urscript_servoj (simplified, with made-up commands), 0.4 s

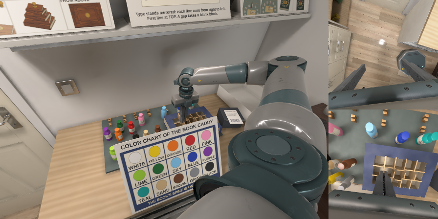R joints 71 84 -88 111 -96 76 52, 442 -538 106, -2 1 -100, -43 -90 0, 3. L joints -3 108 5 112 107 -85 23, 436 545 332, 0 0 -100, 0 -100 0, 128. Torso joints 824. Base. Head -45 42. Camera 112 -59 696, 52 -53 -67, -71 -71 0
right: servoj([1.2427, 1.4673, -1.5306, 1.9294, -1.6840, 1.3290, 0.9132])
right: rq_move(249)
left: servoj([-0.0608, 1.8862, 0.0937, 1.9541, 1.8749, -1.4806, 0.3939])
left: rq_move(0)
set_torso([0.824])
set_base([0.000, 0.000, 0.0000])
set_head([-0.7859, 0.7315])

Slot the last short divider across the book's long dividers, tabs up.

right: servoj([1.2344, 1.4811, -1.5340, 1.9582, -1.7162, 1.3017, 0.9303])
right: rq_move(254)
set_base([0.000, 0.000, 0.0005])
